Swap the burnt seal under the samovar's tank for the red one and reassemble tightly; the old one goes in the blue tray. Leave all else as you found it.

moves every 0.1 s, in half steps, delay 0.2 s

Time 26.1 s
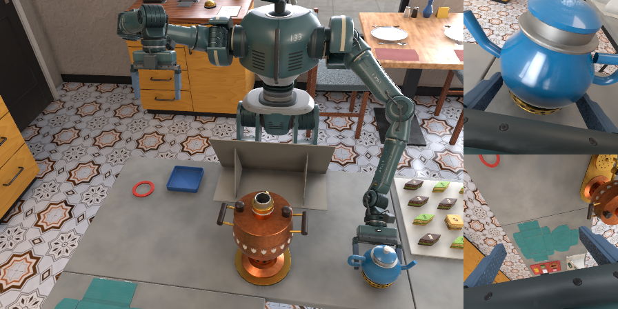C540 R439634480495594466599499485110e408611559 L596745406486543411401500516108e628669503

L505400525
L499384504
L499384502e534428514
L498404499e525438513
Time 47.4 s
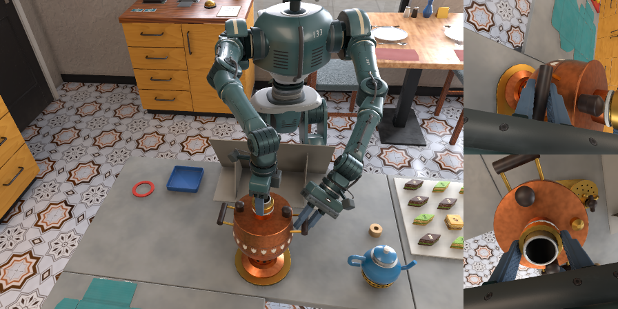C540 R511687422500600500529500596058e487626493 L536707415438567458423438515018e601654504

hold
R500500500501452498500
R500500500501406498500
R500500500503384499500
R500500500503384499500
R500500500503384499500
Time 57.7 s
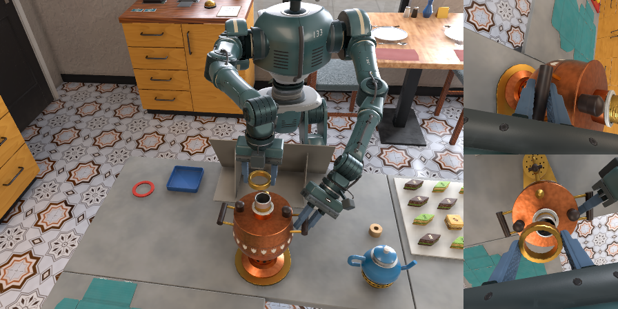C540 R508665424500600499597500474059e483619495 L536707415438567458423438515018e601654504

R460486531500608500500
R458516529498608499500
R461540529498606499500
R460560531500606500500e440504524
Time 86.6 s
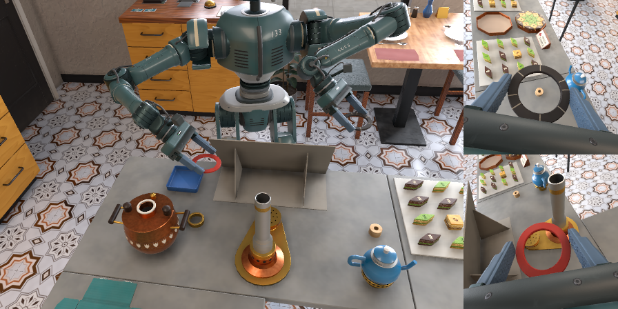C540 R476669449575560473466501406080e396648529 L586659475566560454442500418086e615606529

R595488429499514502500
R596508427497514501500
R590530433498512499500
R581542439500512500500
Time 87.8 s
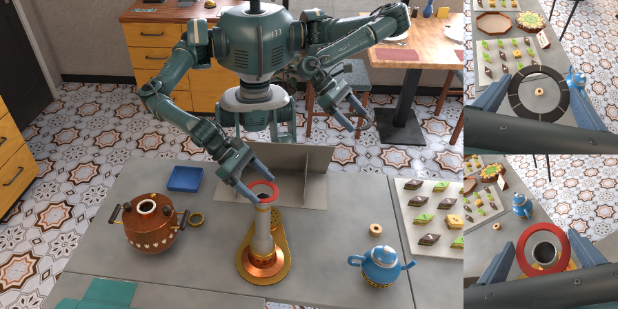C540 R512672421570560461451500413080e431648503 L586659475565560454442500418086e615606529

R500500500
L498500499
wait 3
R503522499
R504546498
R504574498
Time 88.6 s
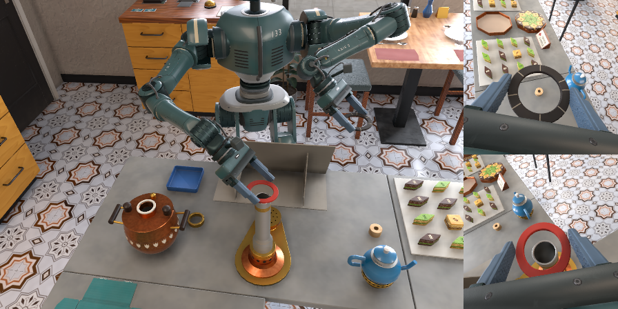C540 R512672421570560461451500413080e431648503 L585659474565560454442500418086e615606529

R501590498
R499602502
R499604502
R499604502
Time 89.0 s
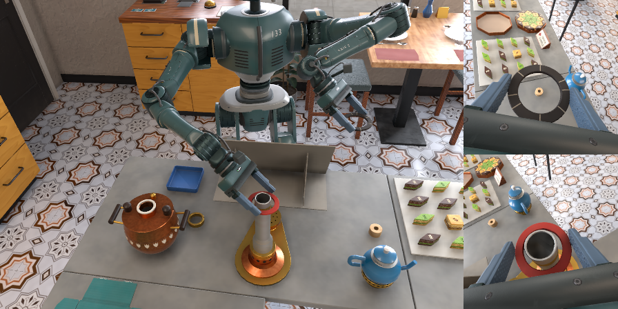C540 R513686421570560461451500413081e432654504 L585660474565560454442500418086e615606529

R500600500
R500580500
R500558500
R499532502
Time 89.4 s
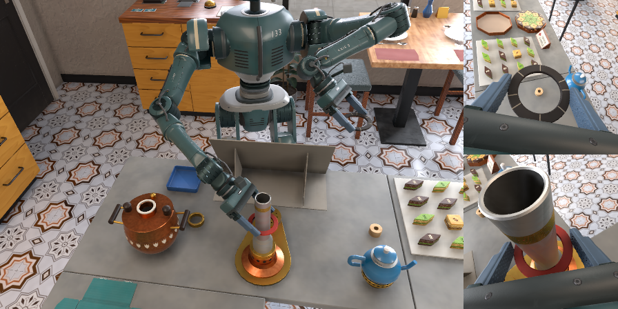C540 R513707421570560461451500413085e436665506 L585659474565560454442500418086e615606529

hold
R500500500
hold
R500500500500500500490
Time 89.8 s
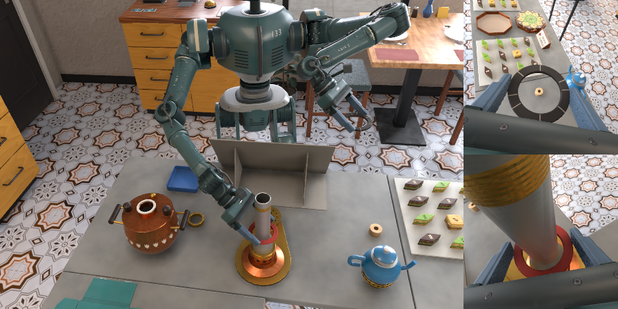C540 R512716421570560460451500413086e439669507 L585659474565560454442500418086e615606529

R500510500
R499522497
R501528498
R500526500
R500524500
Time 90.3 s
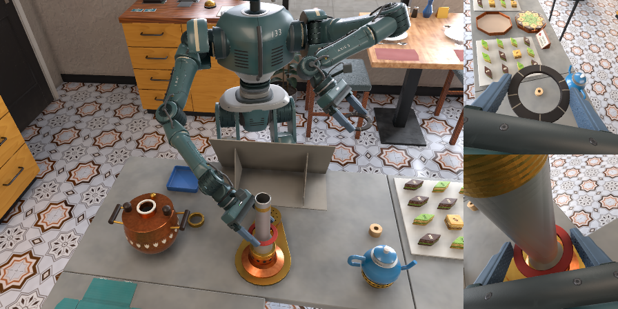C540 R512718421570560460451500413086e440670507 L585659474565560454442500418086e615606529

R500524500
R500524500
R500524500
R500526500
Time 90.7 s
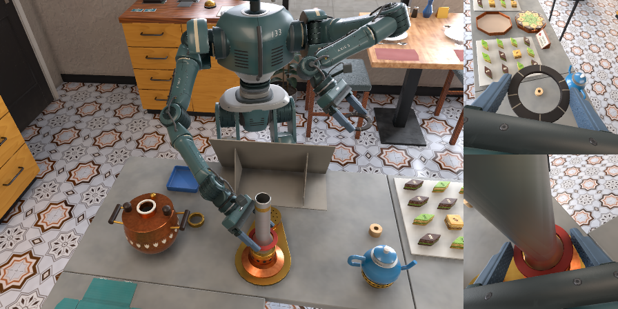C540 R513723420570560461451500413086e443673508 L585659474565560454442500418086e615606529

R500526500
R500524500
R500520500
R500514500
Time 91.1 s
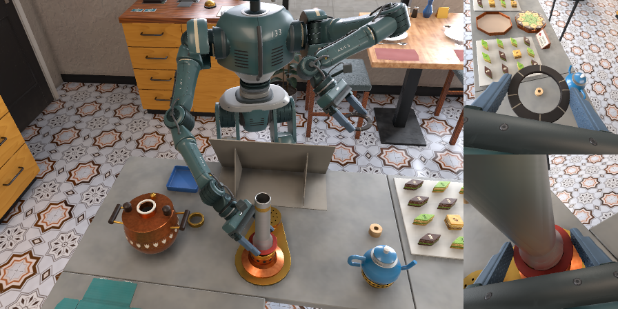C540 R512728420570560460451500413086e446675509 L585659474565560454442500418086e615606529

hold
hold
R500504500501500503516
hold
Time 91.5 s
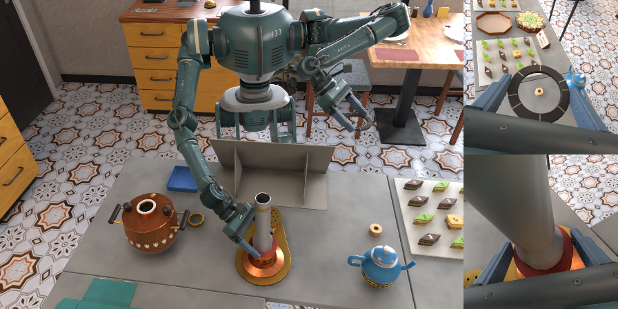C540 R512731420570559460451500413086e448676509 L585659475565560454442500418086e615606529

hold
hold
R497496501
R484482509
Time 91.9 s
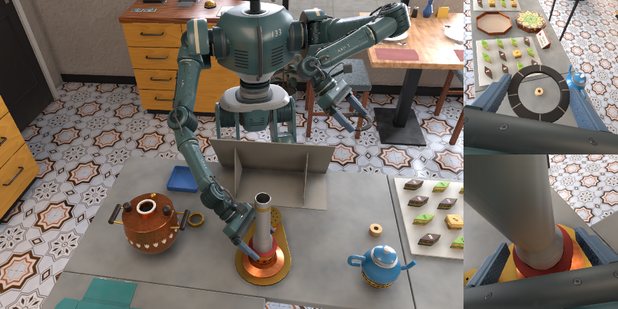C540 R512731420569560461451500413102e448676509 L585660474565560454442500418086e615606529

R466466518
R447450527501500498500
R438442530504504498460
R422440529515514493460e398456522
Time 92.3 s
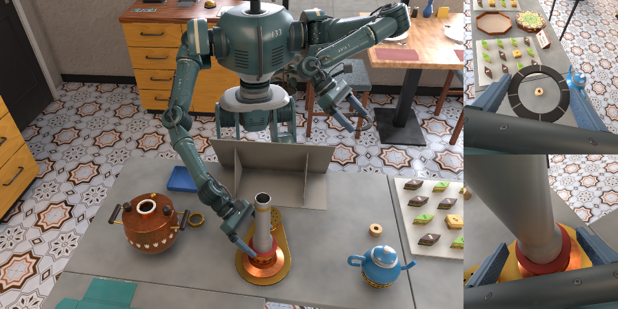C540 R509728422569560460450500413102e441675510 L586660474565560454442500418086e615606529

R410442525525526488460e403454528
R399442523535536485460
R398444522539542483460
R395444522537544482460
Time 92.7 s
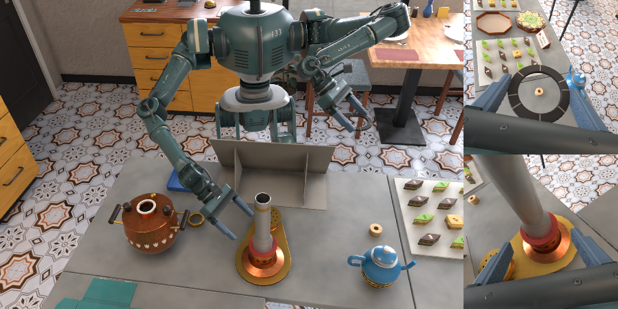C540 R494716428568561459442510419083e420667515 L586659474565560454442500418086e615606529

R393444521537544482465
R393444521537544482500
R396446521535542480500
R402448520532540481500
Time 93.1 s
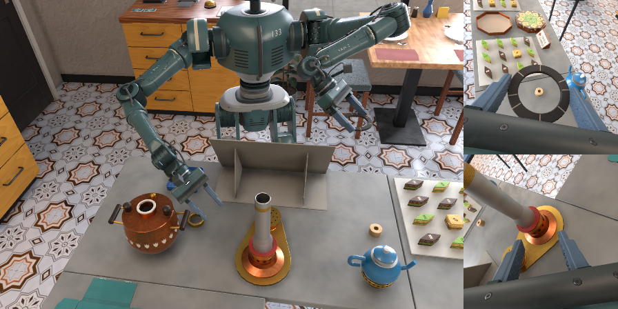C540 R472704433563564455424537446047e403658524 L585660474565560454442500418086e615606529

R408452517530538482500
R429462515522530486500
R452474510516522491500
R475486505508512496500
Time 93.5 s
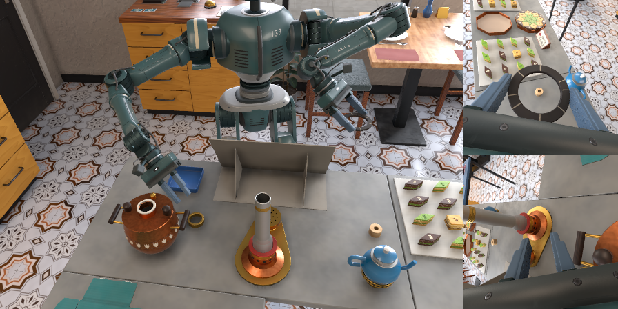C540 R451693438558566453420557481030e393650534 L585659474565560454442500418086e615606529

hold
hold
hold
hold
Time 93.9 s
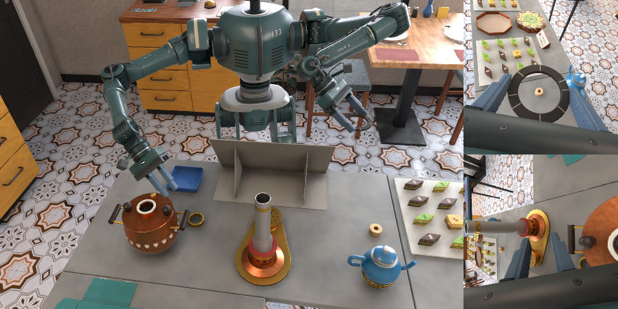C540 R445690439556567451421561493030e391648537 L585660474565560454442500418086e615606529

B500499499
B500495493
B501488483
B502481471
R496502499501500498500 B502474461
B502469454
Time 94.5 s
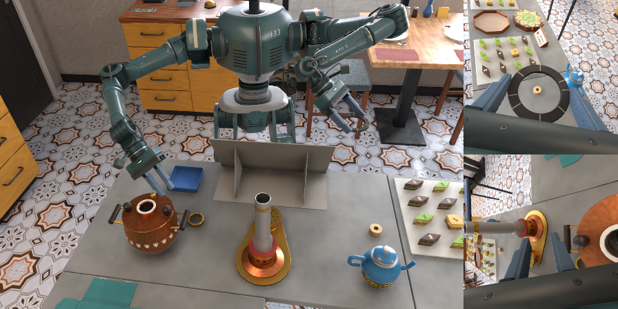C540 R440689441555567450421561495030e388648539 L581660473564560452441500420086e612606527

B502467452
B501469453
B501473459
B501479468
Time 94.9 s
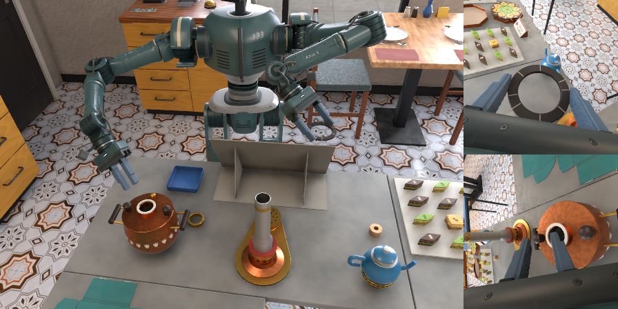C540 R409690449549567444421562505030e370648554 L553659464558560445431500427086e591606513

B501486480
hold
hold
hold
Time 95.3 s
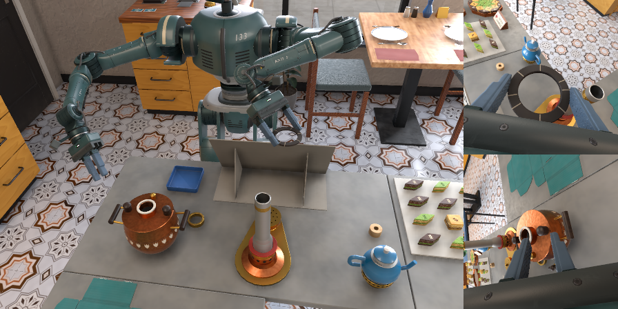C540 R386690459543567439422562513030e358648567 L531659459553560440424500434086e573606505

hold
hold
hold
hold
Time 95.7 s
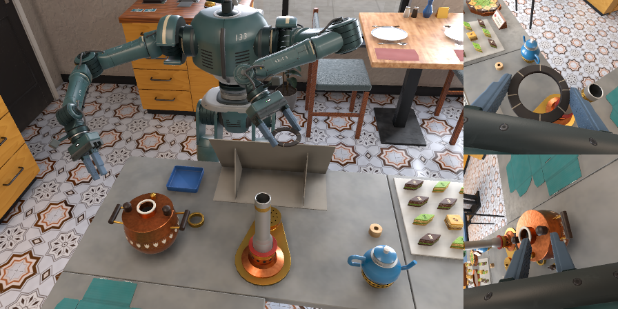C540 R386690459543567439422562513030e358648567 L531660459552560439424500435086e573606505

R500504500 L497500501500502500500
R500528500 L477500506502510501500
R500556500 L452500510503520499500
R499586502 L423502517506532499500
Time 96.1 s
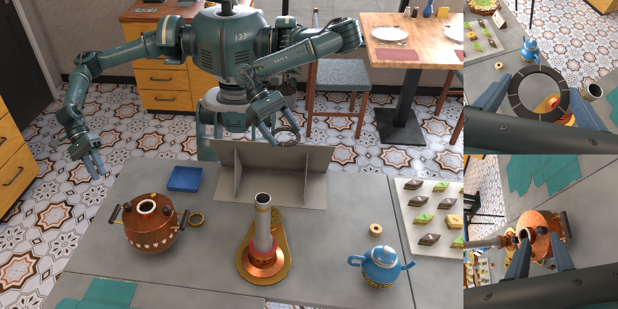C540 R386690459543567439422562513030e358648567 L531660459552560439424500435086e573606505

R499600502 L399502523506540499500
R499590502 L383502529507548500500
R499564502 L378500530507550500500e446488490
R499534502 L376500532507552500500e444488493
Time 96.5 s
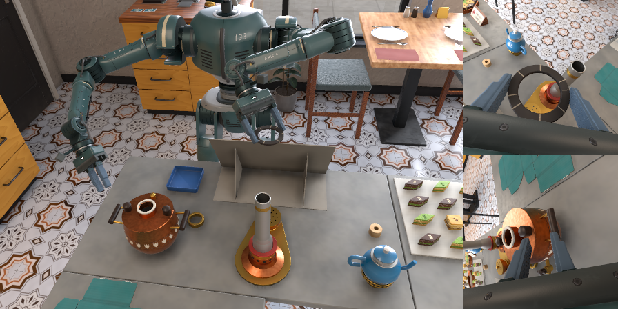C540 R386706459543567440422562513030e359654566 L516660463539562432412502452086e567605503

L375500533507552500500e444492493
L374502535507552500500
L374502535507552500500
L376504536509552501500
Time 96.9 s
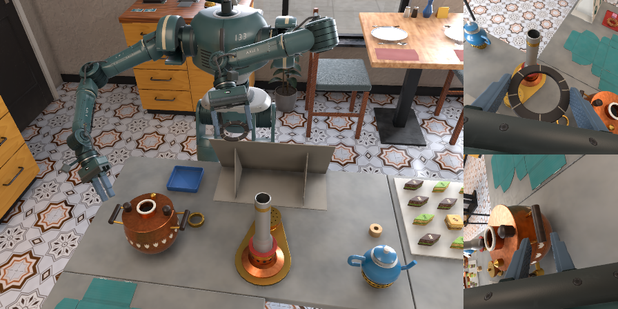C540 R386715459543567439422562513030e360658565 L491660469513565426401504487086e555603501

L377510537509552501500
L384524542507552500500
L394542549507550500500e447524493
L412566554507544500500
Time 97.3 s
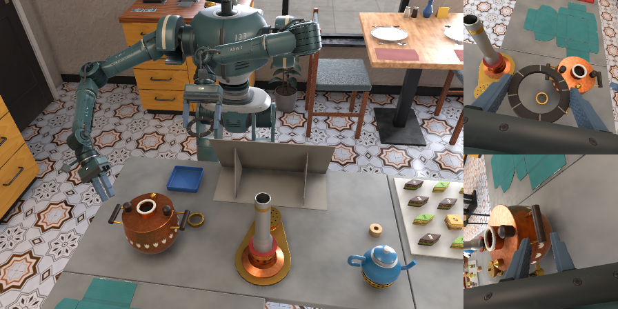C540 R386714459543567439422562513030e360658565 L465661477486570430403504524086e543605499

L434584554504536501500
L457600553504528501500
L475608551504522501500
L488610550503516499500
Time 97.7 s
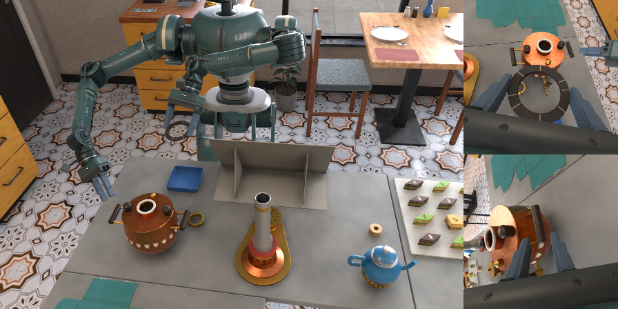C540 R386714459543567439422562513030e360657565 L446673488466573441415503553086e533611498

L493610549503514499500
L495612550503514499500
L496612548502512501500
L494610547502512501500
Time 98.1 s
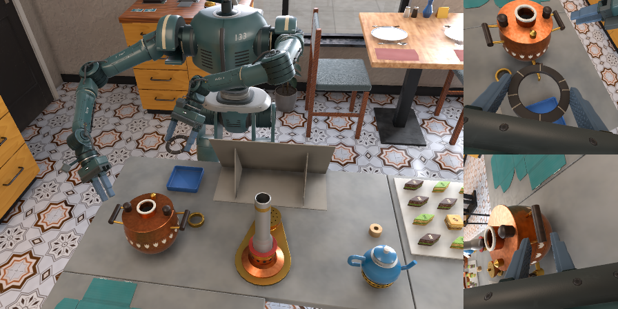C540 R386714459543567439422562513030e360657565 L442696498458574447423502564086e526625496

L494608547503514499500
L494606547503514499500
L497598544503512499500e484582516
L498578535502508501500e500580514
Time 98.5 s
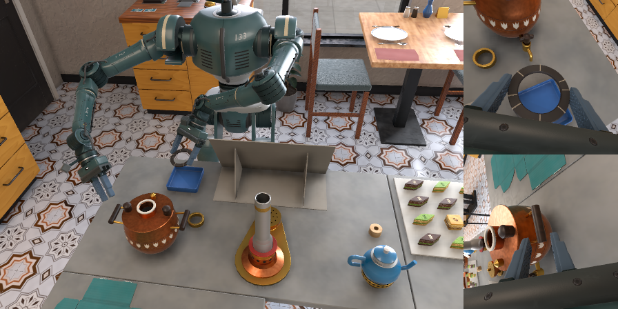C540 R386714459543567439422562513030e360657565 L441719508453575453430501571086e519641497

L499554523500506500500e504560512
L499528512
L499510504
hold
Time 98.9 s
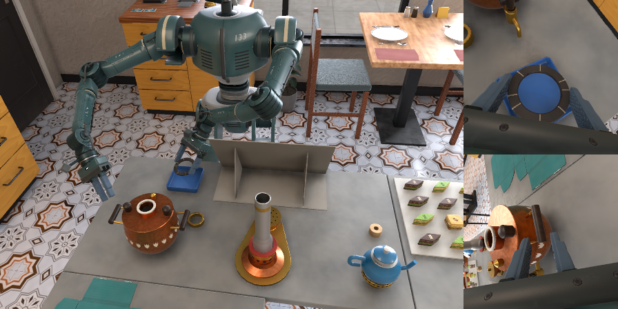C540 R386714459543567439422562513030e360658565 L440736516450575457434500575086e518657500

hold
hold
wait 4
L498516496e509522504
L495534494e516544509
